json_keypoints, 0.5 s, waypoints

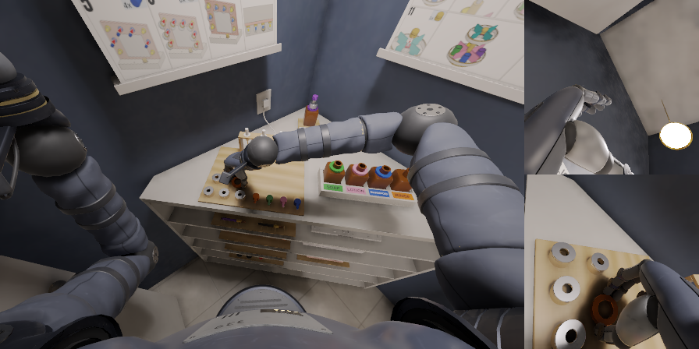R 495 64 903, 0 0 -100, 74 68 0, 39, tips 15 18 125, 24 72 126, 6 72 125, -10 40 66, -21 39 60. L 343 219 1435, 32 -63 70, 21 -68 -71, 96, tips 15 12 123, 21 -106 124, 4 -106 125, -13 -107 122, -28 -104 102. Camera 125 -3 1393, 62 -3 -78, -4 -100 0
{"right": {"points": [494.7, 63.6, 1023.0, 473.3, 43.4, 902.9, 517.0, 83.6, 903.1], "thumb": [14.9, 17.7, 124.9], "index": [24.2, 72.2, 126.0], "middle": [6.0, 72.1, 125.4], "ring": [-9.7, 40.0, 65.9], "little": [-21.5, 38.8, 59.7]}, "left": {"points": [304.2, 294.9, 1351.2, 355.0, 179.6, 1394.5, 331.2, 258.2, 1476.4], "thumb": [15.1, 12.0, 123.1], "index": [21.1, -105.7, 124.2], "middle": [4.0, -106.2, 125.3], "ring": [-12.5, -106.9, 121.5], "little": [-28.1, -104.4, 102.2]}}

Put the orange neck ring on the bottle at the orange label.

{"right": {"points": [494.6, 62.1, 1033.0, 479.1, 47.3, 913.0, 510.9, 76.5, 913.0], "thumb": [15.9, 26.4, 122.9], "index": [23.7, 66.6, 124.6], "middle": [6.0, 68.8, 124.1], "ring": [-9.7, 40.4, 61.7], "little": [-20.5, 39.7, 55.6]}, "left": {"points": [304.9, 294.9, 1351.1, 355.7, 179.6, 1394.4, 331.9, 258.2, 1476.3]}}
